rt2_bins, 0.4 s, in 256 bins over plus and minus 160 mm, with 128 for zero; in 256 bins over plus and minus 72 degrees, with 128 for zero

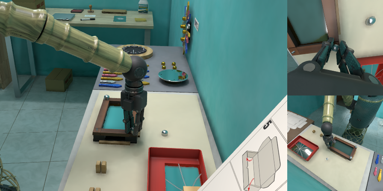R 830 -135 79, 1 0 -100, 90 -43 0, 20. Base. Camera 866 -1093 694, 0 89 -45, 100 2 3

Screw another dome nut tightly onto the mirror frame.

0 128 128 128 127 128 212 183 128 128 128
